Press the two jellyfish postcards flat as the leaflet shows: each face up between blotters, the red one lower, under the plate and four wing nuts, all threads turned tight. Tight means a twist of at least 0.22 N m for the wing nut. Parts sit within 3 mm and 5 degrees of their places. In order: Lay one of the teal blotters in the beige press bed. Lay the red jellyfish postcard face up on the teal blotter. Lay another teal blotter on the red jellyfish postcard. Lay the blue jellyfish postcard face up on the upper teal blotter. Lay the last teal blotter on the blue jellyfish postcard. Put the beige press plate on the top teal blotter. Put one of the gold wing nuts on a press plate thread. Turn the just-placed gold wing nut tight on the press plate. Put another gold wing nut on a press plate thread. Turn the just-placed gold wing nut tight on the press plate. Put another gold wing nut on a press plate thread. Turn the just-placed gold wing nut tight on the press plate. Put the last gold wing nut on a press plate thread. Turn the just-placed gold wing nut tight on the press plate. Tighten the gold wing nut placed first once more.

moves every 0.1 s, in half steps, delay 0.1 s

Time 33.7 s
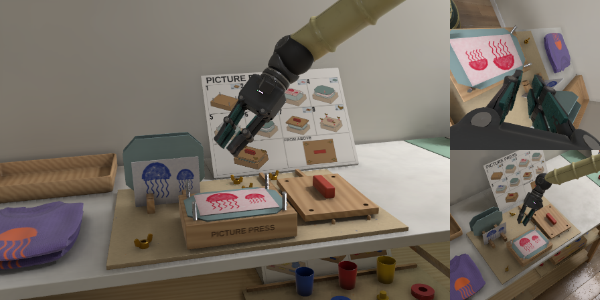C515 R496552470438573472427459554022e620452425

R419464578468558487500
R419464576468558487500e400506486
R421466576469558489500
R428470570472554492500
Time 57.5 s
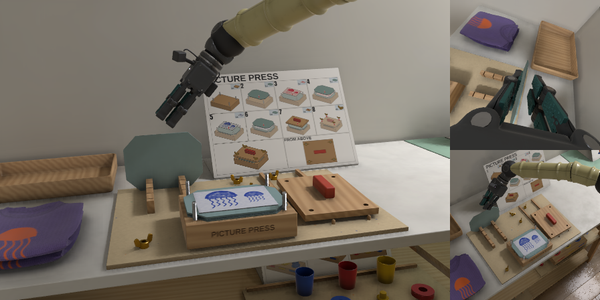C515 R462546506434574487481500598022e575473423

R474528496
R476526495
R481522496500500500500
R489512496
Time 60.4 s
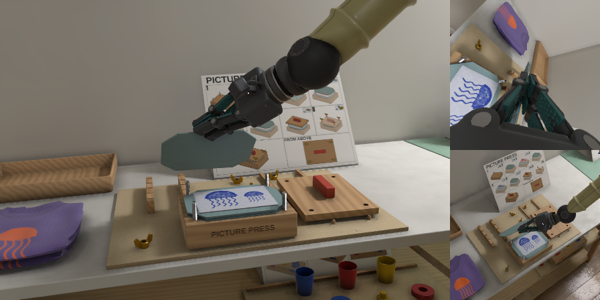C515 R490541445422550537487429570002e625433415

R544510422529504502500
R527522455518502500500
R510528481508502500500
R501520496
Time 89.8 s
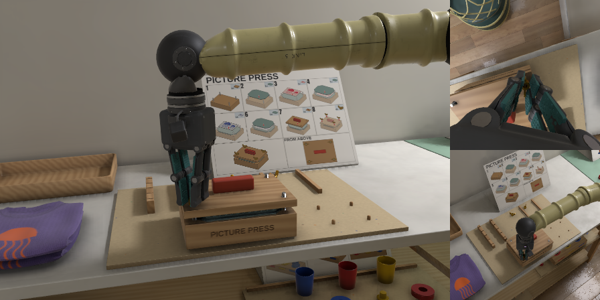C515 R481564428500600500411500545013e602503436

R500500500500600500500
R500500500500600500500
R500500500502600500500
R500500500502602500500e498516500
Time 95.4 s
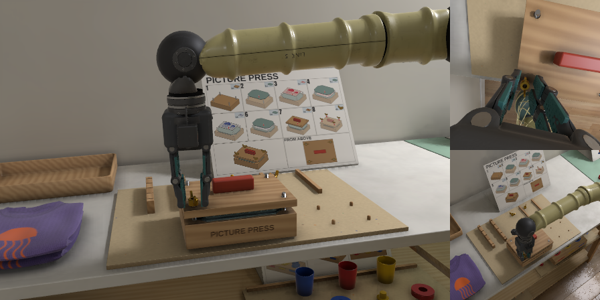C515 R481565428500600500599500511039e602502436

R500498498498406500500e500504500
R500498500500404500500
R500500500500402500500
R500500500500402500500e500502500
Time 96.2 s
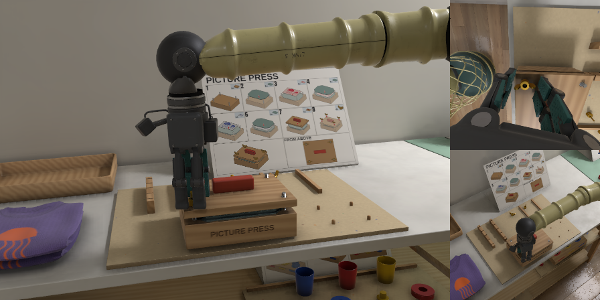C515 R482565428500600500498500600045e602502436

R500500500500402500500
R500502500500402500500
R500500500498402500500e500504500
R500500500498414500465
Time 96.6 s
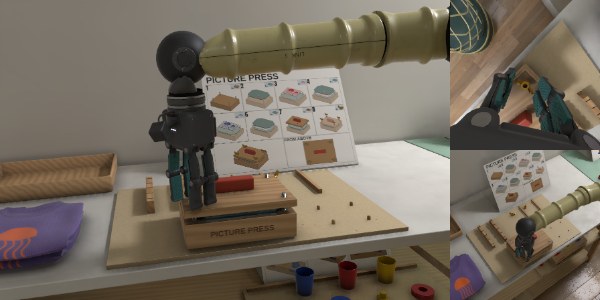C515 R481565428500600500429500571045e601502436

R500500500500446500500
R500498498500478500500
R500500498500498500500
R500500500500522500500
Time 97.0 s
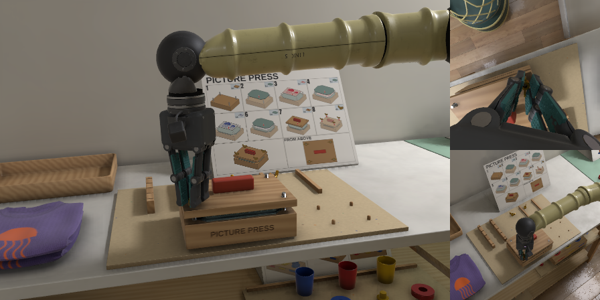C515 R481565428500600500409500543013e602503436

R500500500502560500500e498506500
R500500500502588500500
R500500500500600500500
R500500500500602500500
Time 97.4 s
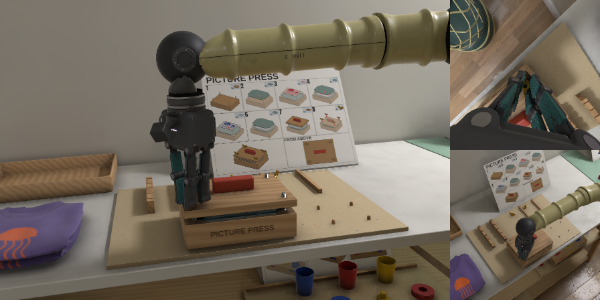C515 R481565428500600500441500581013e602503436

R500500500502600500500e500500500
R500500500502602500500
R500500500500602500500
R500500500500600500500e500500500
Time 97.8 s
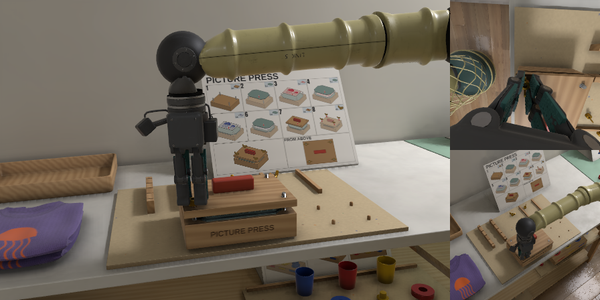C515 R481565428500600500515500599013e602503436

R500500500502602500500
R500500500502602500500e500502500
R500500500500602500500
R500500500500602500500
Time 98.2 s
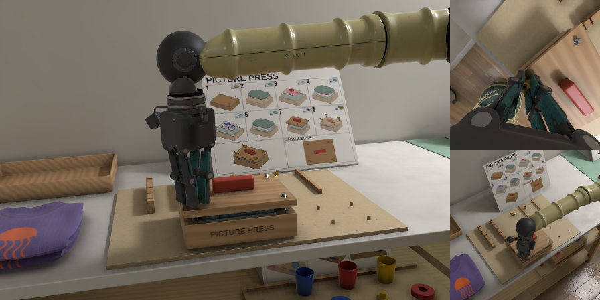C515 R481565428500600500580500560013e602502436

R500500500502602500500e500500500
R500500500502580500500
R500500500500542500500
hold
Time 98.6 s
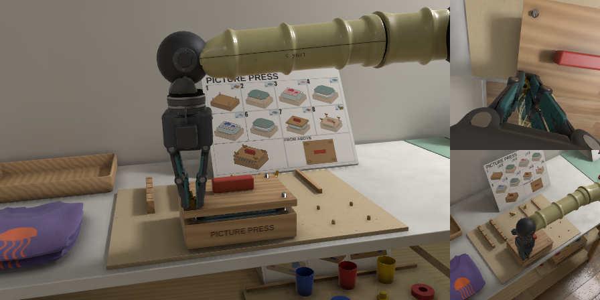C515 R481565428500600500600500499013e602502436

hold
R500500500500496500532
R500500500500486500500
R500500500500452500500
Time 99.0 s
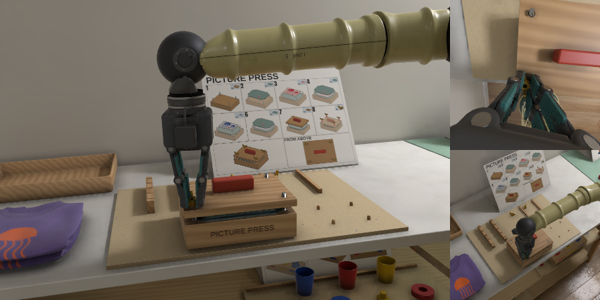C515 R481565428500600500600500500021e602502436

R500498500500418500500
R500498498500404500500e500502500
R500500498500402500500
R500500500500400500500
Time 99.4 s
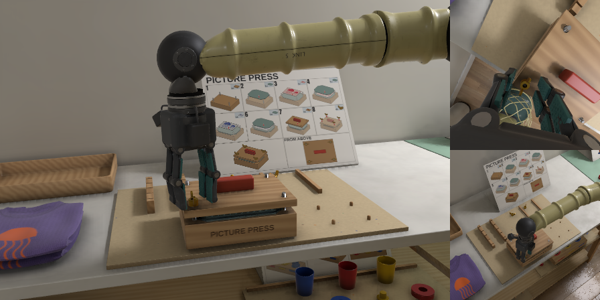C515 R481565428500600500582500557045e602502436

R500498500500402500500
R500500500498402500500e498510500
R500500500498402500500
R500502500500402500500
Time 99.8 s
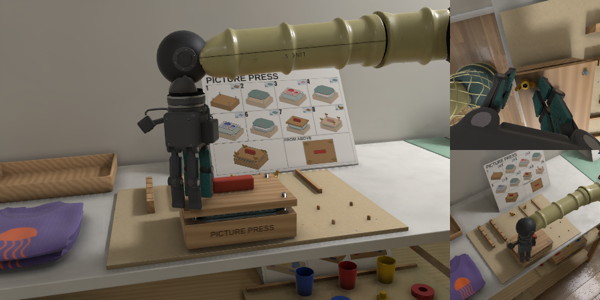C515 R481565428500600500520500598045e602503436

R500502498500402500500e500506500
R500498498500402500500
R500500500500402500500
R500500500500402500500
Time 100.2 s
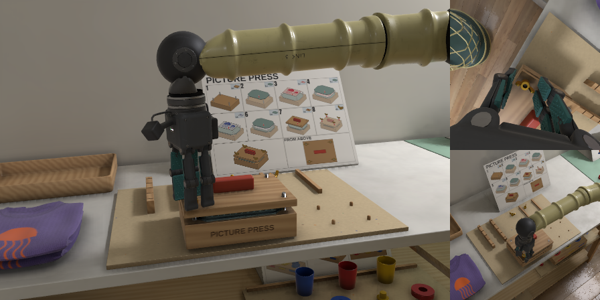C515 R481565428500600500447500585045e602503436

R500500500500412500466e498506500
R500498500500446500500
R500500500500476500500
R500500498500498500500
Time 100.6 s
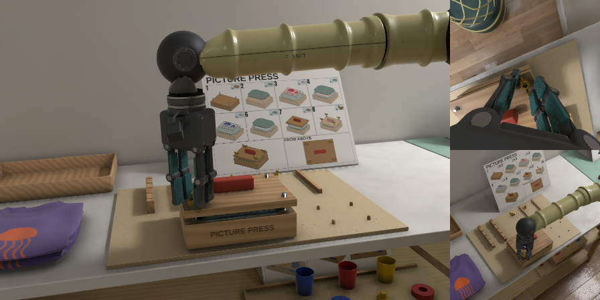C515 R481565428500600500411500546021e602503436

R500500500500522498500
R500500500500558498500
R500500500500588500500
R500500500500600500500e502506502
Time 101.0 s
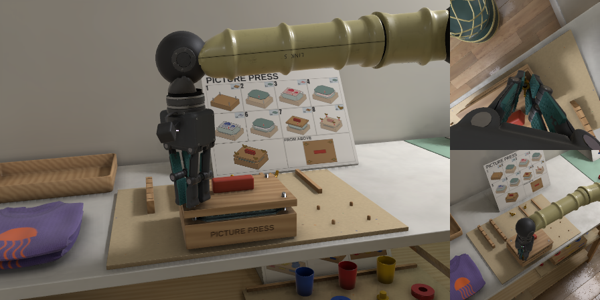C515 R481565428500600500428500570013e601503436

R500500500500600500500
R500500500502600500500
R500500500502600500500e500498500
R500500500500600500500
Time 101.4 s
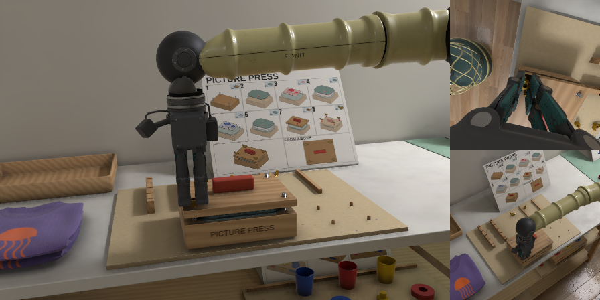C515 R481565428500600500497500600013e601503436

R500500500500600500500
R500500500502600500500
R500500500502598500500
R500500500500600500500
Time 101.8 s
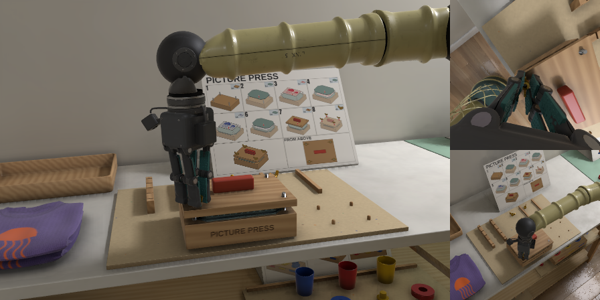C515 R481565428500600500568500574013e602502436

R500500500500600500500e498514500
R500500500502600500500
R500500500502600500500
R500500500500600500500e500500500
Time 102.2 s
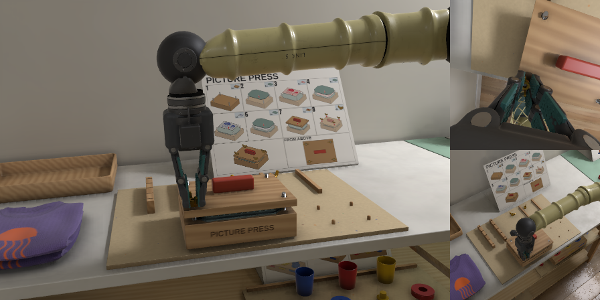C515 R481565428500600500600500506013e602502436

R500500500500588500500
R500500500500552500500
hold
hold
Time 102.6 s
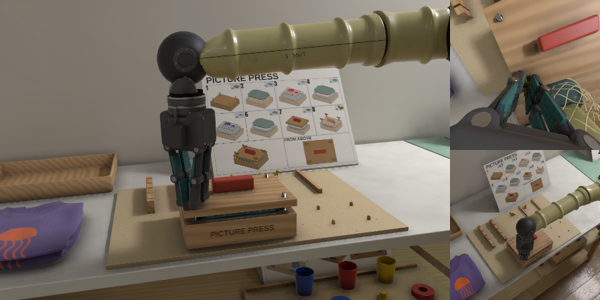C515 R481565428500600500589500455013e602502436

R500500500500498498532
R500500500500496498500
R500500500500486500500
R500500498500452500500e500504500
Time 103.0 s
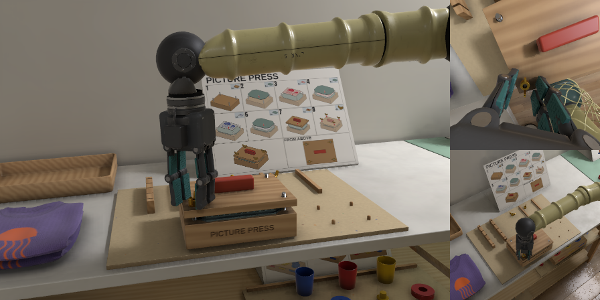C515 R481565428500600500591500458045e601502436

R500500498500420500500
R500500500500406500500
R500498500500402500500e500502500
R500498500498400500500
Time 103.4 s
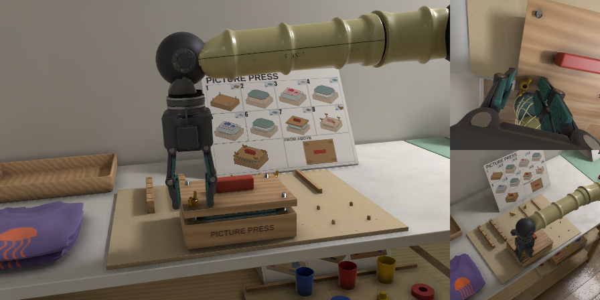C515 R481565428501600500599499517045e601502436

R500500500498402500500
R500500500500402500500
R500500498500402500500e502508502
R500500498498402500500
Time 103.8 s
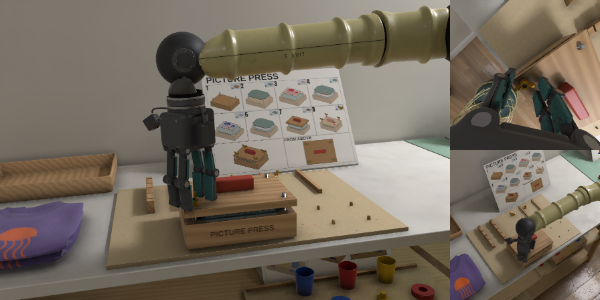C515 R481565428501600500560499580045e601502436

R500500500498402500500
R500502500500402500500
R500500500500402500500e500504500
R500500500498402500500
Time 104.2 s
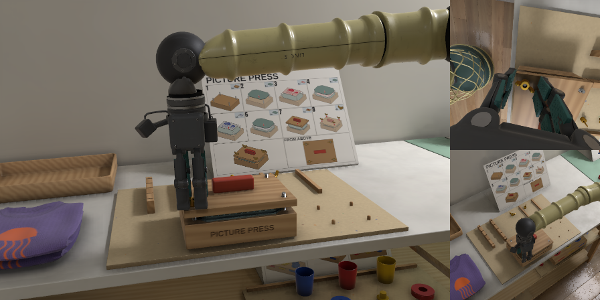C515 R481565428500600500488500599045e601502436

R500500500498412500465
R500498500500446500500
R500498498500478500500
R500500500500500500500
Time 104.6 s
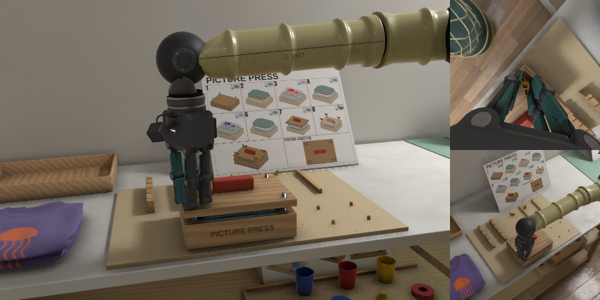C515 R481565428500600500439500579013e601503436

R500500500500522500500
R500500500500558500500e502506502
R500500500502588500500
R500500500502598500500
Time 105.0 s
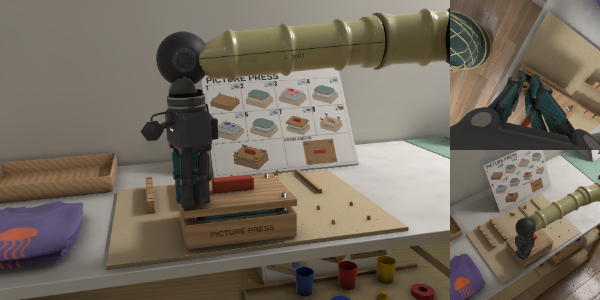C515 R481565428500600500465500594013e602503436

R500500500500600500500e500500500
R500500500500600500500
R500500500502600500500e500502500
R500500500502600500500
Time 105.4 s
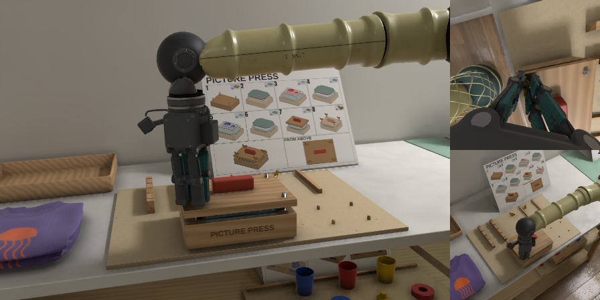C515 R481565428500600500540500592013e602502436

R500500500500600500500e498504500
R500500500500600500500
R500500500502600500500
R500500500502600500500e500500500
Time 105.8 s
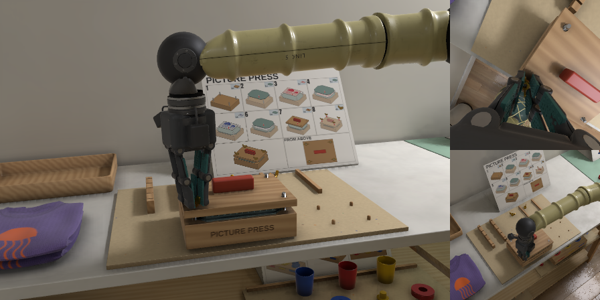C515 R481565428500600500593500538013e602503436

R500500500500600500500
R500500500500600500500
R500500500502580498500e500500500
R500500500500540498500
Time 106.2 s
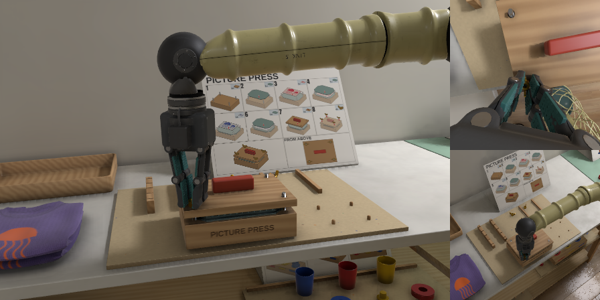C515 R481565428500600500594500465013e602502436

R500500500500510500500
hold
hold
R500500500500496500532
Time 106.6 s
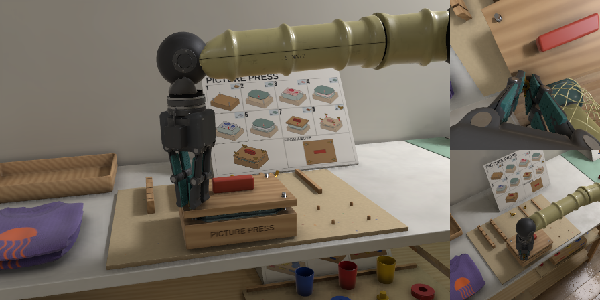C515 R481565428500600500589500455013e602503436

R500500500500486500500
R500500500500452500500
R500500500500418500500
R500498498500404500500e500504500
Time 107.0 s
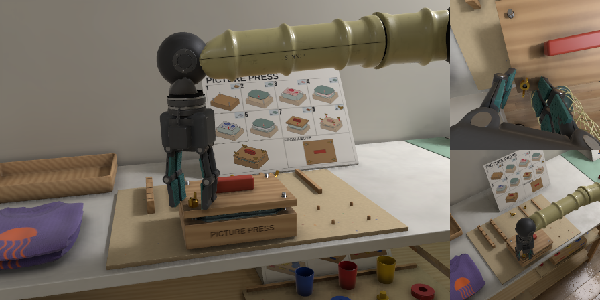C515 R481565428500600500598500480045e602503436

R500498498500402500500
R500500500498404500500
R500500500498402500500
R500500500500400500500e500502500
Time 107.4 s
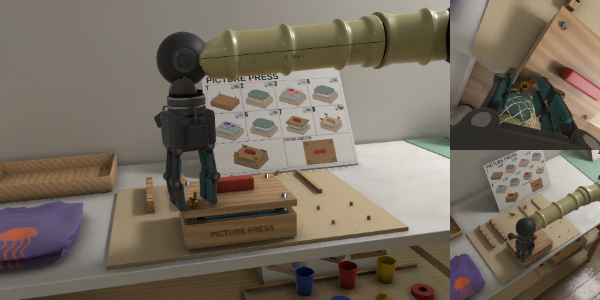C515 R481565428500600500585500552045e602503436

R500498500500402500500
R500500500500402500500
R500500500500404500500e498506500
R500500498498402500500
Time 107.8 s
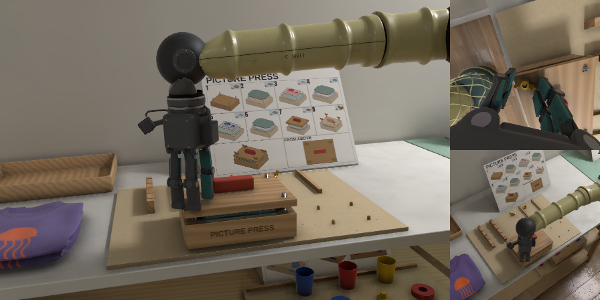C515 R482565428500600500526499597045e601502436

R500500500498402500500
R500500500500402500500
R500498500500412500466e500500500
R500500498500444500500
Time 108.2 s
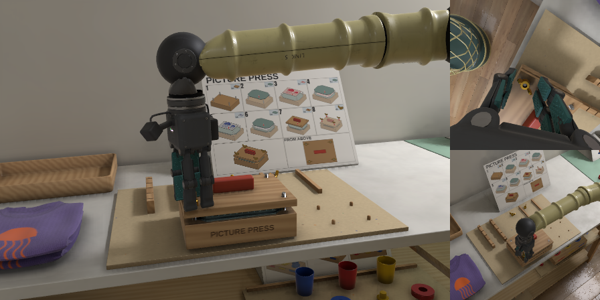C515 R481565428500600500453500588045e602503436

R500500500500478500500
R500498500500500500500
R500500500500522500500
R500500500500558500500
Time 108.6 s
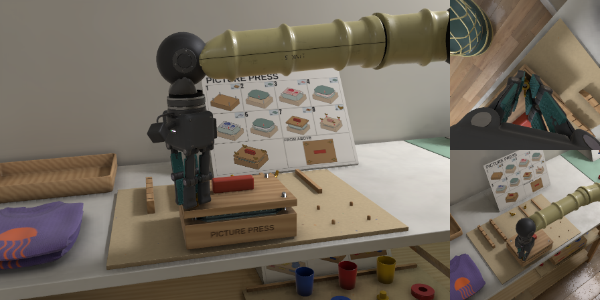C515 R481565428500600500442500581013e602503436

R500500500500588500500e498504500
R500500500502600500500
R500500500502600500500
R500500500500600500500e500500500
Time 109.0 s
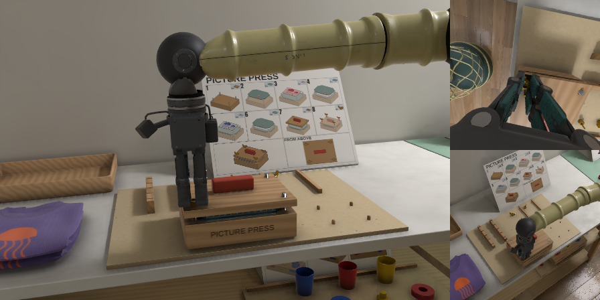C515 R481565428500600500503500600013e602503436

R500500500500600500500
R500500500500600500500e498504500
R500500500502600500500
R500500500502600500500
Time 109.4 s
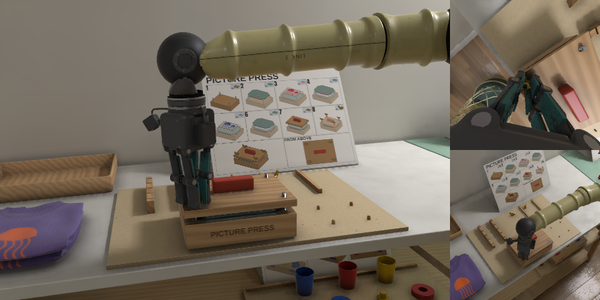C515 R481565428500600500572500570013e602503436

R500500500500600500500e500500500
R500500500500600500500
R500500500500602500500e500500500
R500500500502602498500
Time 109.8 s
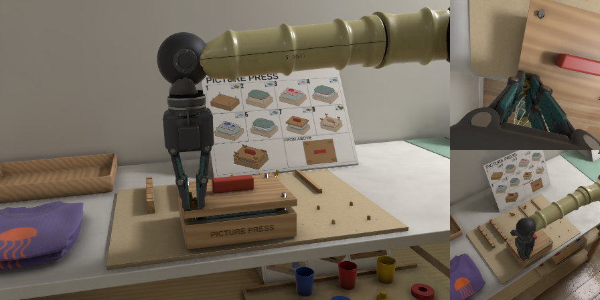C515 R481565428500600500600500501013e602502436

R500500500502580498500
R500500500500540500500
hold
hold
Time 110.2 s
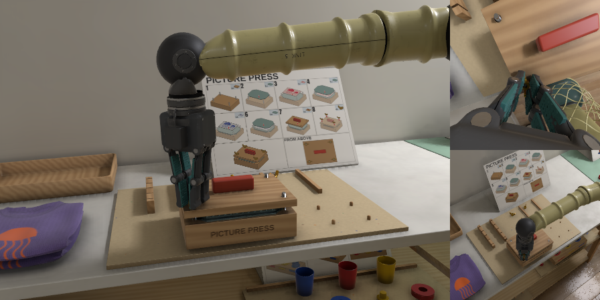C515 R481565428500600500589500455013e602502436

R500500500500498500519e498508502
Re498510502
hold
hold
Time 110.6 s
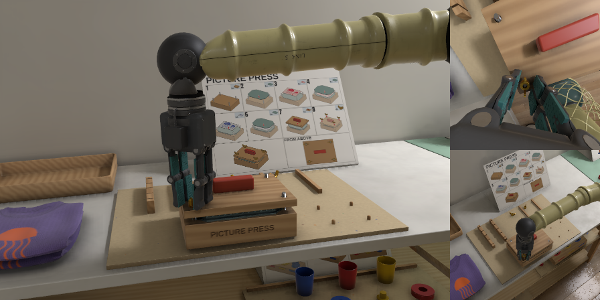C515 R481565428500600500589500455033e602503436

R500496500
R500478500
R500456500
R505444511500484500500
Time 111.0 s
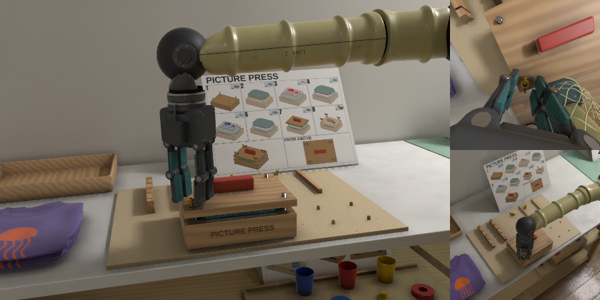C515 R481562428500600500589500455032e602502436

R510446526500464500500
R519468547500444500500
R526490562500424500500e526508504
R527504566500416500500
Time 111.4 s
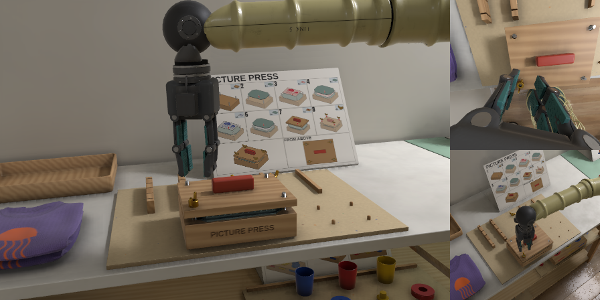C515 R485553436500600500599500488032e605496436

R527508566500416500500
R527508566500416500500
R527510566500416500500
R528516567500416500500e517514502
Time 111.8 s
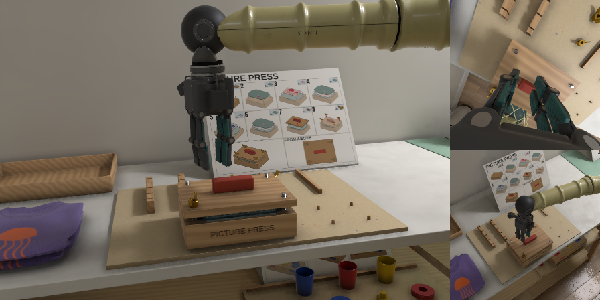C515 R491555450500600500587500550032e610498437

R528518567500414500500e519520502
R527520564500416500500
R527524564500416502500
R527530566500414502500
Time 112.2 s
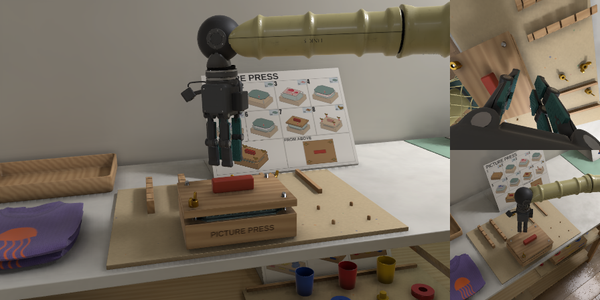C515 R497559465500600499539500592032e613501437

R530530567502416500500
R527532566502416500500e506520501
R525532562500418502500
R527534564500418500500
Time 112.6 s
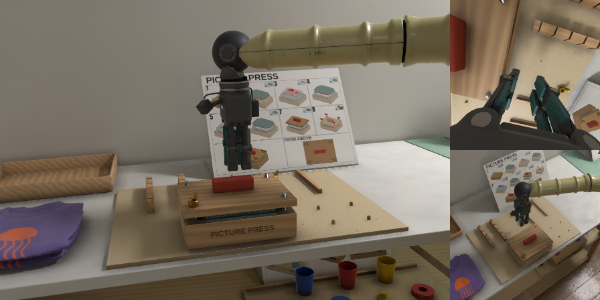C515 R503566480500600500475500597032e615505437

R523530556502428500500
R518532543502442500500
R510534526500464500500
R505538511500484500500
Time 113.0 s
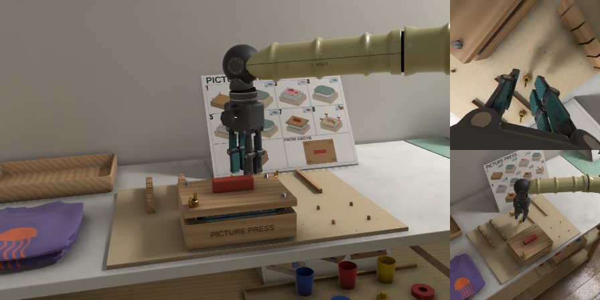C515 R508573491500600500432500573032e615508437

R500526502
hold
R500498498
hold
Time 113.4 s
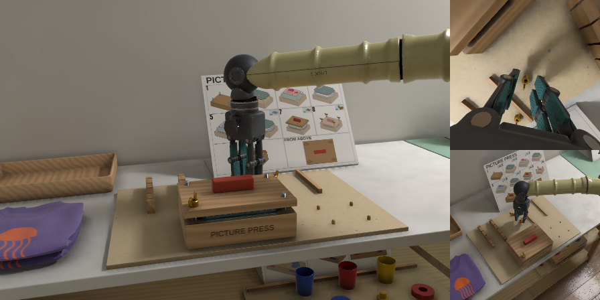C515 R508578492500600500429500571032e614511437

R500502500
R500514502500498502500
R501526504500496502500
R501532504500496500500
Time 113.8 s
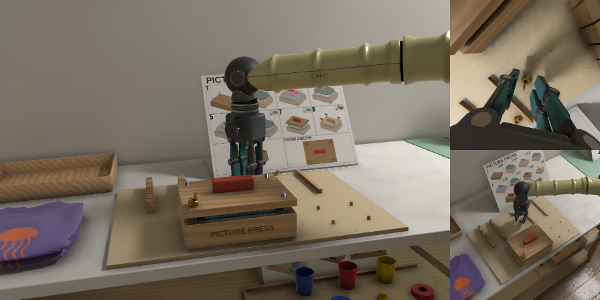C515 R508580492500600500429500570032e615511437

R498530502
R500518500
R500506500
hold
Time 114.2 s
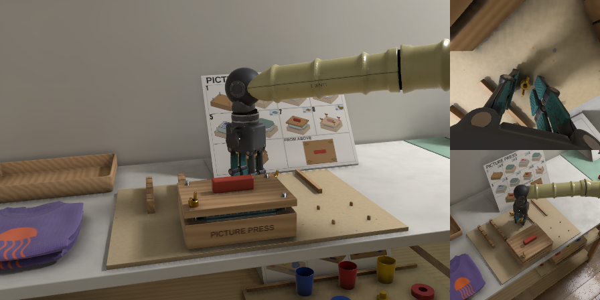C515 R508585493500600500428500569032e614514437

hold
R500498498500500500468
hold
hold
hold
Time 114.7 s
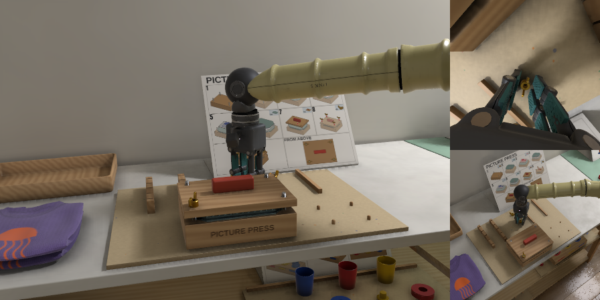C515 R508585493500600500428500569016e614514437

hold
R500500500
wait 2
R500478500
R500458498500496500500e504482501
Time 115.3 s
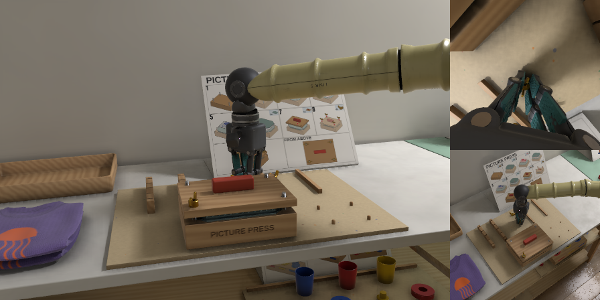C515 R508585493500600500428500569013e614514437

R499450488500478500500e512482499
R500456475500458500500
R501462469500444500500
R502468465500436500500
